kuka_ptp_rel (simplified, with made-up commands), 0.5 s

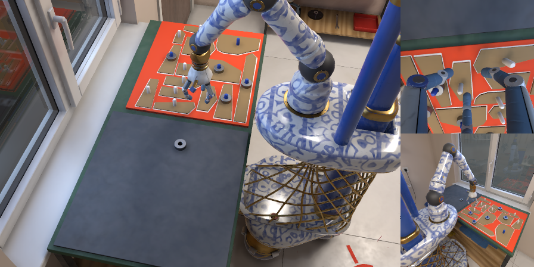R joints -17 33 -25 121 27 32 8, 449 -28 79, 0 0 -100, 82 -58 0, 60, tips 0 -38 146, 33 19 147, -33 19 146. Torso joints 520. Base. Camera 233 1060 1233, 12 -61 -78, -98 -20 0

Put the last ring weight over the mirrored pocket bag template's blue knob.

PTP_REL {A1 -17.00, A2 4.31, A3 0.28, A4 -8.23, A5 -0.90, A6 3.96, A7 19.56}
GRIP(60.8)
